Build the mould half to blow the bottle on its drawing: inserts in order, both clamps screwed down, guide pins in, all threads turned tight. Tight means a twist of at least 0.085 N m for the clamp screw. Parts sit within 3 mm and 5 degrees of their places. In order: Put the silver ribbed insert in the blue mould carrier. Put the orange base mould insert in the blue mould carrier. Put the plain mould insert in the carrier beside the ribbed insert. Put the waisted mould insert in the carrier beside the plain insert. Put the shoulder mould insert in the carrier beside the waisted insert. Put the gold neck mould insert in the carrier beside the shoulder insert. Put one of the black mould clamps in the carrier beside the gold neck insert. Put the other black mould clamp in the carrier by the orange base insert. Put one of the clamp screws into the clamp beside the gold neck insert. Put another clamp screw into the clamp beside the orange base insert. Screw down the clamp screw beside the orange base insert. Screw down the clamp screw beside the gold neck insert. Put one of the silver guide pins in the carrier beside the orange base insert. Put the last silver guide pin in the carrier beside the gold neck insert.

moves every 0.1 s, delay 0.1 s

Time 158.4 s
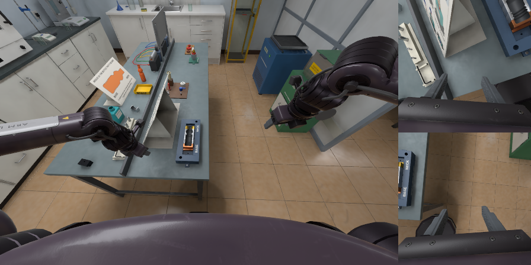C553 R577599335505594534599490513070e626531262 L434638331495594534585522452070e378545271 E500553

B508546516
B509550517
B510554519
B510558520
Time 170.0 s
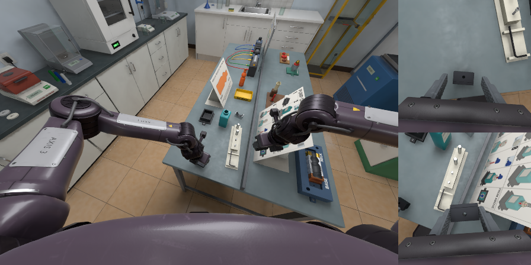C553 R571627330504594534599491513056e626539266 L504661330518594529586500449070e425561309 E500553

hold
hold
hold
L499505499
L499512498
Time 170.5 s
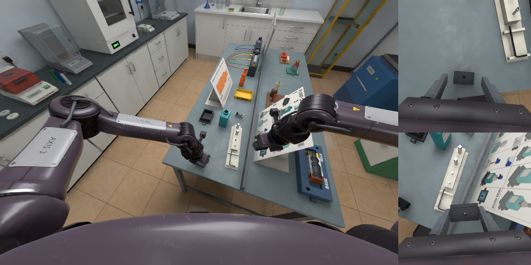C553 R571627330504594534599491513056e626539266 L504662330518594529586500449070e425561309 E500553

L498517498
L499520499501500500500
L499521499
L499518498
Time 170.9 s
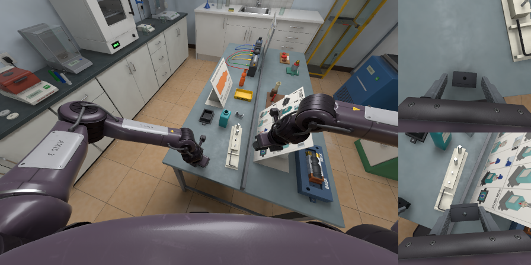C553 R571627330504594534599491513056e627539266 L504671330517594530586500449070e427566308 E500553

L499512499
L499507499
hold
hold
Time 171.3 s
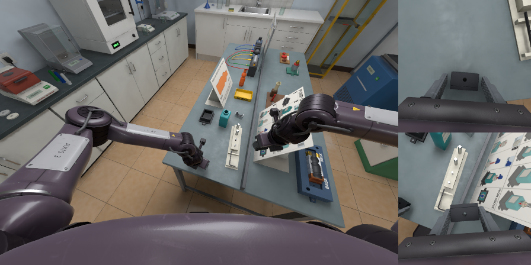C553 R571627330504594534599491513056e626539266 L504674330517594530586500449070e427568308 E500553

L499499499
hold
L499499499500499500460
L499499499500499500460
L499499499500500500460
hold
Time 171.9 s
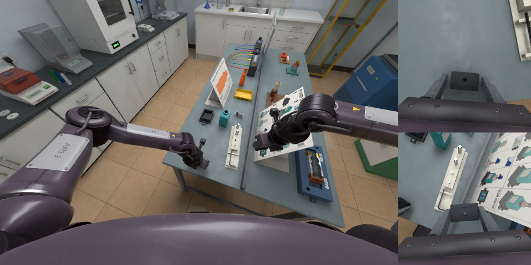C553 R571627330504594534599491513056e626539266 L504674330517594530586500450064e427569308 E500553

L499499499500500500460
L499500499500500500490
L499499499500500500490
R500495499500497499500 L499497499500500500490
R501490500500494497500 L499492499
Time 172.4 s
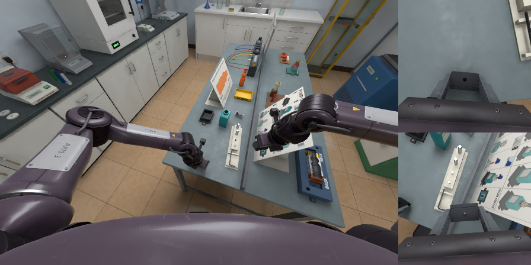C553 R571627330504594534599491514056e627539266 L504674330517594530586501449056e428568308 E500553

R502481500500488495500 L499482499
R503473501499482493500 L498474499500499499500
R504467502499478491500 L492466499500495499500
R505464503499475490500 L485461500499489498500
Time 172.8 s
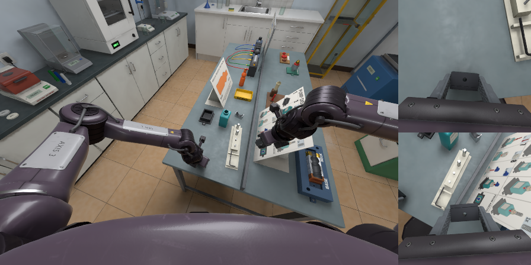C553 R573618331504594534592483535056e627537263 L503666330517594530587500451056e424563308 E500553

R506463503499473490500e499488496 L475462500498482496500e476482495
R506463504499473490500 L468463500497477495500e472482491
R505464503499474490500 L464464501497474494500
R505465503499474490500e495483499 L461465502497472494500
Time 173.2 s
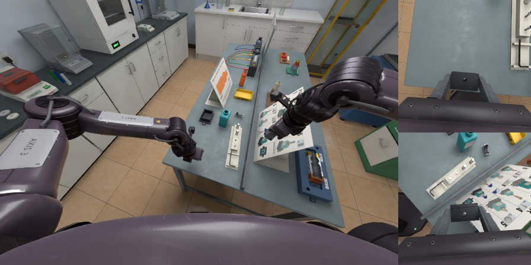C553 R576602333504594534567472569056e627533261 L492649330514594531597493478056e411556304 E500553

R504469503499477491500e496483499 L461466501497472494500
R504475502499481493500e496486499 L461467501497471494500
R502484500499487495500e496488500 L461467501498471494500
R501490500500493497500e497492501 L461466501498471494500
